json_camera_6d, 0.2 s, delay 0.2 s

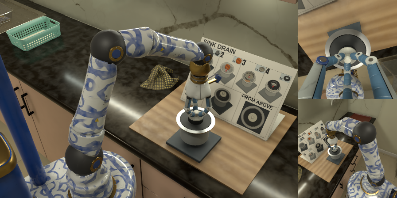R 175 48 1167, 3 77 64, 5 64 -77, 15, tips 0 -16 146, 14 8 146, -13 8 146. Base. Camera 954, -3 -77 -64
{"arm": {"position": [0.175, 0.048, 1.167], "rotation": [0.998, -0.057, 0.019, 0.051, 0.639, -0.768], "gripper": 0.015, "thumb": [0.000, -0.016, 0.146], "index": [0.014, 0.008, 0.146], "middle": [-0.013, 0.008, 0.146]}, "base": [0.000, 0.000, 0.000]}

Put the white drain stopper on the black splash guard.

{"arm": {"position": [0.174, 0.049, 1.169], "rotation": [0.998, -0.058, 0.019, 0.051, 0.639, -0.768], "gripper": 0.000, "thumb": [0.000, -0.009, 0.143], "index": [0.005, 0.002, 0.141], "middle": [-0.004, 0.002, 0.142]}, "base": [0.000, 0.000, 0.000]}
